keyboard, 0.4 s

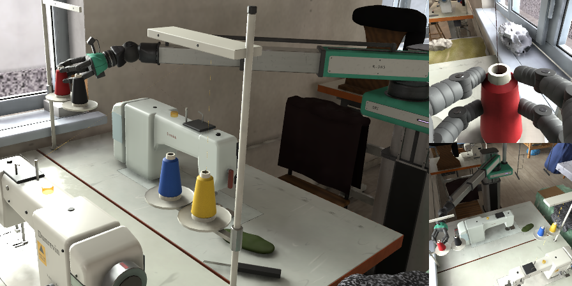R -493 431 1682, -85 24 -46, -48 0 88, 25, tips 19 -21 146, 18 20 146, -18 22 146, -18 -23 146. Camera 735, 2 37 93, 100 -4 0

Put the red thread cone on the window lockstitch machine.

> z6 thumb 0 -14 4 index 0 18 6 middle 0 19 5 ring 0 -20 6
